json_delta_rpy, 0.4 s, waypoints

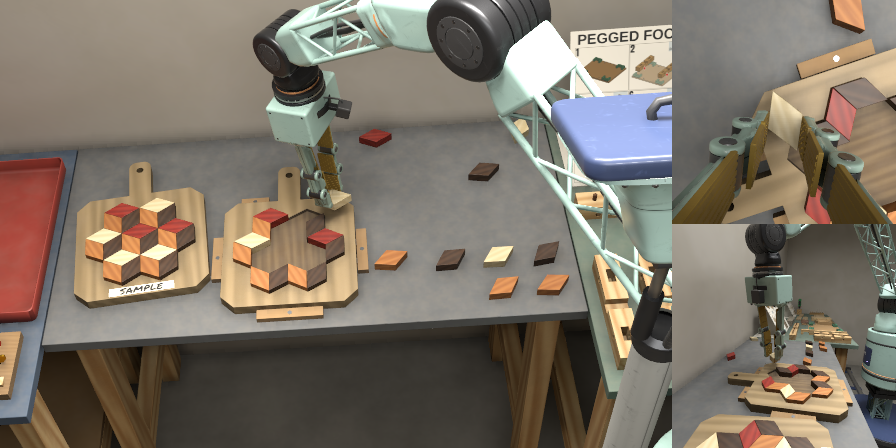R 659 587 886, -6 -12 -99, -89 45 0, 33. Base. Camera -634 521 2285, 65 3 -76, -3 -100 -6

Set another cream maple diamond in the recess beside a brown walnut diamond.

{"arm": {"position": {"x": -2.3, "y": 52.1, "z": -11.2}, "rotation": {"roll": 0.8, "pitch": -0.5, "yaw": -3.4}, "grip": 0.14}, "base": {"forward": 0.0, "left": 0.2, "turn_left": 0.0}}
